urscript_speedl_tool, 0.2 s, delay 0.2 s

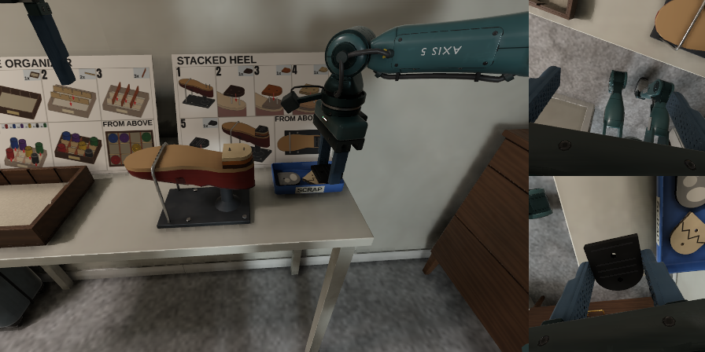R 126 284 395, 0 100 -1, -17 1 98, 49. L -309 86 313, 0 100 0, 98 0 19, 110. Base. Camera 404, 0 61 79, 100 0 0

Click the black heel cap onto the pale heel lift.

speedl(in_tool([0.207, -0.021, -0.120, 0.00, 0.00, 0.12]), a=5) # right
rq_move(155) # right
speedl(in_tool([0.000, 0.000, 0.000, 0.00, 0.00, 0.00]), a=5) # left
rq_move(0) # left
set_base([0.000, 0.000, 0.00])
